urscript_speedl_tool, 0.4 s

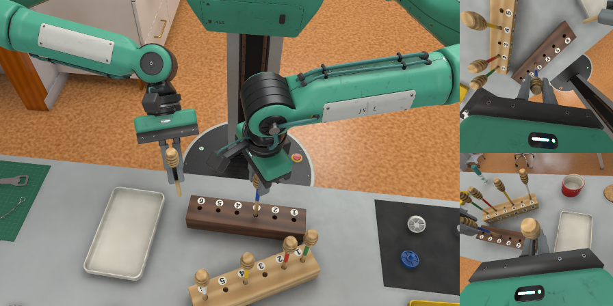R -104 623 419, 15 71 -69, -98 0 -21, 7. L 53 619 402, 0 100 2, -44 -1 90, 24. Camera 786, 0 80 61, 100 0 0

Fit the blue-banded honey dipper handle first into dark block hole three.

speedl(in_tool([0.000, 0.000, 0.000, 0.00, 0.00, 0.00]), a=5) # right
rq_move(255) # right
speedl(in_tool([-0.001, -0.001, 0.023, 0.00, 0.00, 0.00]), a=5) # left
rq_move(255) # left
